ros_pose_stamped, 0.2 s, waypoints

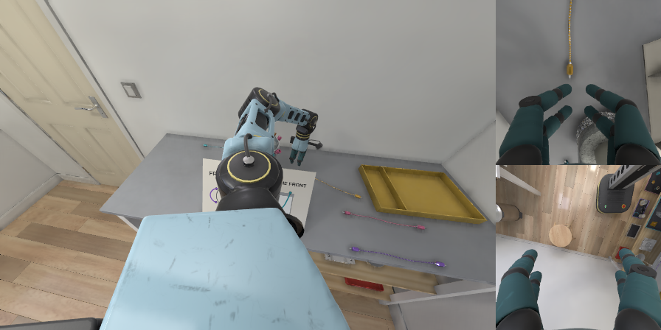R 329 -486 514, 0 0 -100, 0 100 0, 112, tips 19 -66 131, 19 66 131, -19 66 131, -19 -66 131. L 342 650 92, 1 -9 -100, -56 -83 7, 19, tips 19 18 131, 19 -17 131, -19 -17 131, -19 17 131. Base. Head 86 46. Camera 58 81 671, 5 69 -72, 100 -7 0
right_pose: {position: {x: 0.3287, y: -0.4857, z: 0.5138}, orientation: {x: 0.000, y: -1.000, z: 0.000, w: 0.001}}
right_gripper: {position: 0.1117}
right_thumb: {thumb_x: 0.0186, thumb_y: -0.0658, thumb_z: 0.1312}
right_index: {index_x: 0.0186, index_y: 0.0657, index_z: 0.1312}
right_middle: {middle_x: -0.0186, middle_y: 0.0657, middle_z: 0.1312}
right_ring: {ring_x: -0.0186, ring_y: -0.0657, ring_z: 0.1312}
left_pose: {position: {x: 0.3423, y: 0.6497, z: 0.0918}, orientation: {x: 0.956, y: -0.291, z: 0.016, w: 0.042}}
left_gripper: {position: 0.0187}
left_thumb: {thumb_x: 0.0186, thumb_y: 0.0179, thumb_z: 0.1309}
left_index: {index_x: 0.0186, index_y: -0.0171, index_z: 0.1313}
left_middle: {middle_x: -0.0186, middle_y: -0.0171, middle_z: 0.1313}
left_ring: {ring_x: -0.0186, ring_y: 0.0172, ring_z: 0.1312}
base: {forward: 0.0000, left: 0.0000, turn_left: 0.000}
head: {pan: 1.500, tilt: 0.806}

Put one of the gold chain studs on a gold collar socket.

right_pose: {position: {x: 0.3288, y: -0.4857, z: 0.5137}, orientation: {x: 0.000, y: -1.000, z: 0.000, w: 0.001}}
left_pose: {position: {x: 0.3337, y: 0.6688, z: 0.0638}, orientation: {x: 0.955, y: -0.296, z: 0.021, w: 0.010}}
left_thumb: {thumb_x: 0.0186, thumb_y: 0.0171, thumb_z: 0.1310}
left_index: {index_x: 0.0186, index_y: -0.0173, index_z: 0.1313}
left_middle: {middle_x: -0.0186, middle_y: -0.0173, middle_z: 0.1313}
left_ring: {ring_x: -0.0186, ring_y: 0.0174, ring_z: 0.1313}
head: {pan: 1.497, tilt: 0.806}
